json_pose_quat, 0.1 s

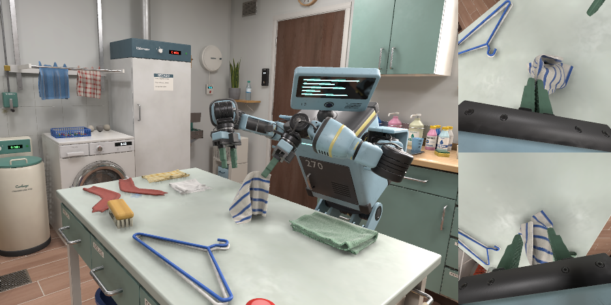R 624 -70 1014, 10 33 -94, -98 -12 -15, 45. L 602 92 1013, 60 -18 -78, -66 -66 -35, 3. Base. Camera 1402 835 1300, -64 -74 -20, -76 65 3
{"right": {"position": [0.624, -0.070, 1.014], "rotation": [0.162, -0.746, 0.642, 0.070], "gripper": 0.045}, "left": {"position": [0.602, 0.092, 1.013], "rotation": [0.050, -0.850, 0.410, -0.329], "gripper": 0.003}, "base": [0.000, 0.000, 0.000]}

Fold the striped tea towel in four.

{"right": {"position": [0.617, -0.068, 0.987], "rotation": [0.147, -0.724, 0.666, 0.100]}, "left": {"position": [0.602, 0.093, 1.013], "rotation": [0.050, -0.850, 0.409, -0.329], "gripper": 0.000}}
